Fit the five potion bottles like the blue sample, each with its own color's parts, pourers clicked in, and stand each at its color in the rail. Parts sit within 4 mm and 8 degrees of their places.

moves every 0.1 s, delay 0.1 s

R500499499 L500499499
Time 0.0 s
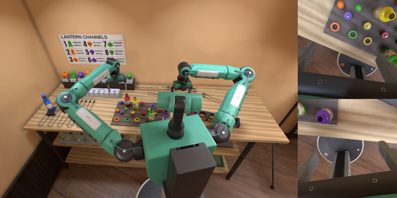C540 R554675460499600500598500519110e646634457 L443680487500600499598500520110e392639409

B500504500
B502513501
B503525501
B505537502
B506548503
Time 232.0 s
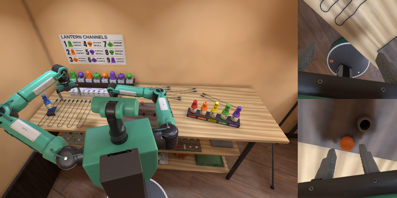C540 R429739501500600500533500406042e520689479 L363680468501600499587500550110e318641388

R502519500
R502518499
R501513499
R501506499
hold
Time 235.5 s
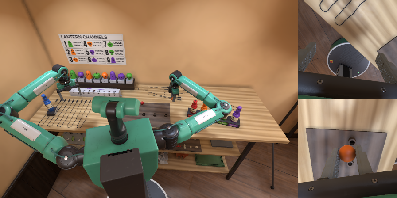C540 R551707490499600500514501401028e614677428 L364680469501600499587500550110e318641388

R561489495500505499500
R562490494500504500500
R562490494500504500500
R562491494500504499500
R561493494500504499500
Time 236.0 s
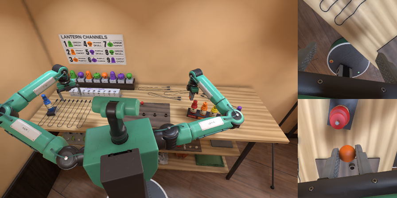C540 R585702486499600500507500400028e622676408 L364680468501600499587500550110e318641388

R557496494
R550500495
R535507497
R519511498
R507508498500501499500e501502498
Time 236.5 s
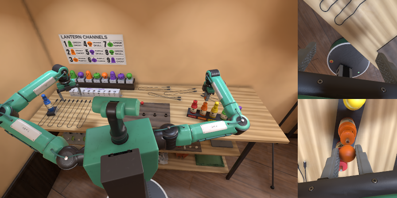C540 R611703484499600500504500400028e625676397 L364680468501600499587500550110e318641388

Re501503501
R499499499
hold
hold
R498500499
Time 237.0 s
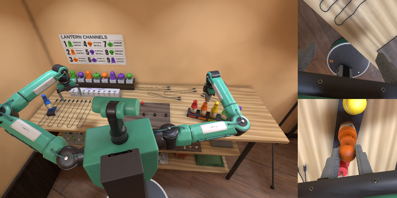C540 R612705484500600500503500400028e625676395 L364680469501600499587500550110e318641388

R497501499
R497503498
R498503498
R499503499
R500503499
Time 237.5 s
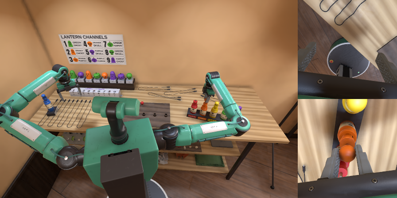C540 R611706484500600500503500400028e625676395 L364680469501600499587500550110e318641388

R500504499
R499504499
R499503499
R499503498
R499504498
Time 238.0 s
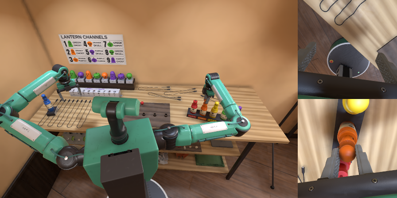C540 R612709484500600500503500400028e625676394 L364680469501600499587500550110e318641388

R499503499
R500501499
hold
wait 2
R499500499501500500514
hold
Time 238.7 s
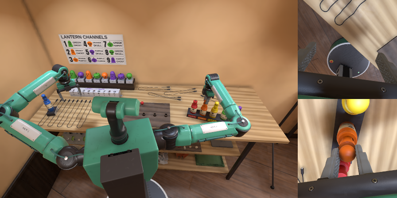C540 R611710484500600500503500400032e625676394 L364680469501600499587500550110e318641388

hold
hold
R500491499
R499477499
R496469500
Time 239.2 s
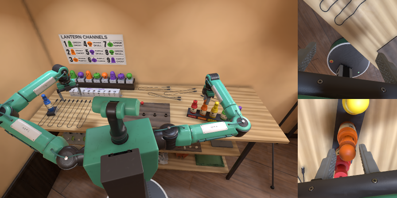C540 R612708484500600500503500400042e625676394 L364680469500600499587500550110e318641388

R492468501
R480475505
R464486510500499500500
R450497514499498500500
R443504516499498500500
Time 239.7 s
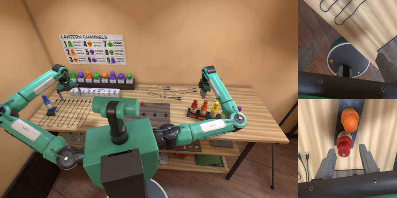C540 R600696487500600501504501400042e624676402 L364680468500600499587500550110e318641388

R440509516500498500500
R440512516501498500500e487500535
R441514516500498500500e484499537 Le501498501
R441516516500497500500
R441516517
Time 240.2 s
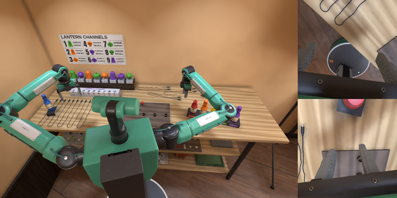C540 R568703497501600500508500400042e617676421 L364680468500600499587500550110e318640388

R441517517501498501500
R442518516500497501500
R442518516500497500500
R442518516501498500500
R442519516501498501500e465504537
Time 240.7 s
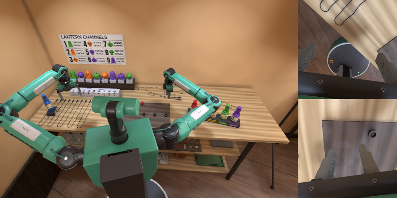C540 R536713508501600500512500401042e604679443 L364680469500600499587500550110e318640388

R443519516500497501500e461506536
R443518516e459508534
R443521516501498500500
R444522517501497500500
R446523516
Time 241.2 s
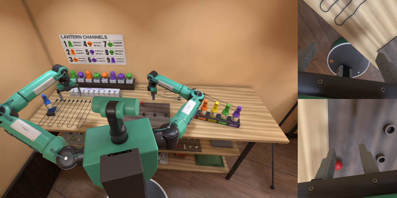C540 R505724517501600500517499401042e583683463 L363680469501600499587500550110e318640388

R449524514501499501500
R459524511501499500500
R474523508
R488516504
R497507501
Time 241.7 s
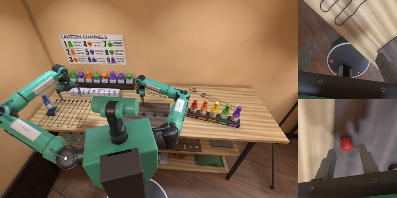C540 R483738524501600500519499402042e561690473 L363680469501600499587500550110e318640388

hold
R501499499
hold
R501505499
R502517499
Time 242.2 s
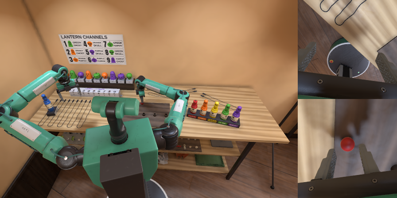C540 R483738524500600500519500402042e561690473 L363680468501600499587500550110e318640388

R502522499
R502518499
R501510499
hold
hold
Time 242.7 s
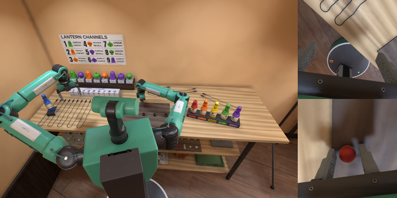C540 R483747524500600500519500402042e561694473 L363680469501600499587500550110e318640388

R500499499500500501460
R500499499500500501460
R501499499500500500466
hold
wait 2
R504486498
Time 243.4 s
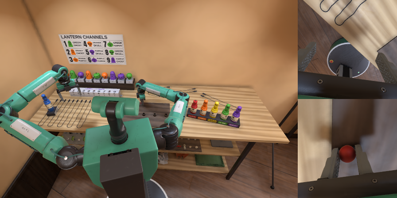C540 R483747524500600500519500402028e561694472 L363680468501600499587500550110e318640388

R510473497500499500500
R524466493500496500500
R539466488500492500500
R548468485500488500500
R553471483500484500500
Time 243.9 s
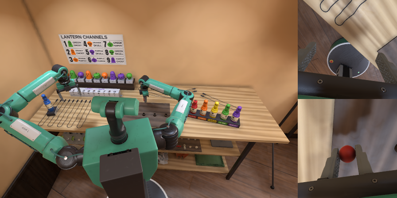C540 R493734522500600501525501403028e570688469 L363680469501600499587500550110e318640388

R555474483499483500500
R556476483499483500500
R557477483499482500500
R557478483499482499500
R557479482500483499500
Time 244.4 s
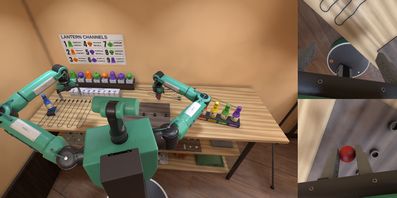C540 R522721512499600501554501416028e594682454 L363680469501600499587500550110e318640388

R557480482500483500500e533489464
R558480482499483500500
R557480482499483500500
R557482483500483500500
R557482483500483499500
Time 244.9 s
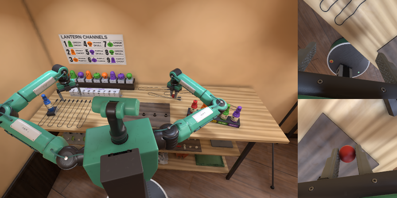C540 R553710503499600500578501437028e611678433 L364680468501600499587500550110e318640388

R557483482500483499500
R557485482500484500500
R552489483500488500500
R545494485499492499500
R532502490
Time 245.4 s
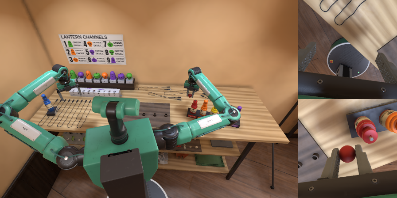C540 R584702493499600501593501462028e621677412 L364680468501600499587500550110e318640388

R518509494
R507507497
hold
hold
hold
hold
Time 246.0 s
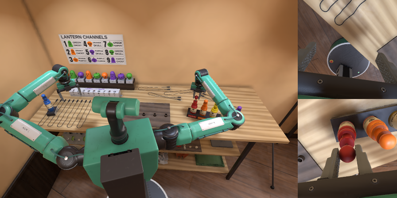C540 R594705490500600500594500465028e623677406 L364680469501600499587500550110e318640388

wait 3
R498499498
R498501498
R499502498
R499503499
R499504499
R500504499
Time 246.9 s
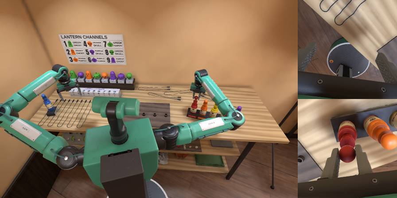C540 R593706490500600500594500465028e623677406 L364680469501600499587500550110e318640388

R500503498
R499503498
R499504499
R500504499
R500504499
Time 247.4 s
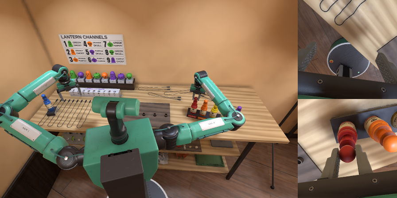C540 R593709490500600500594500465028e623677405 L364680469501600499587500550110e318640388

R499503499
R499502499
hold
hold
R500500499500499500514
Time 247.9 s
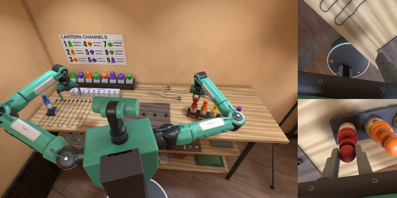C540 R593710490500600500594500465028e623677405 L364680468501600499587500550110e318640388

hold
hold
hold
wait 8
Re499498501
hold
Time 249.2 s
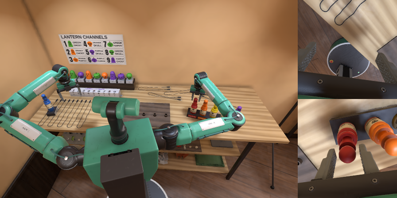C540 R593711490500600500594500466042e623677405 L364680469501600499587500550110e318640388

R499499498
Re499501501
Re499501502
Re499500502
Re499500502
Re499500502
Re499501502
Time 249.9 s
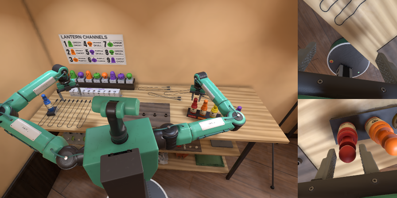C540 R593711490500600500594500466042e623676404 L364680469501600499587500550110e318640388

Re499500502
Re499500502
Re500499500
Re499500501
R500494499e499500503
R500482499e498501506
R499470497e498501508
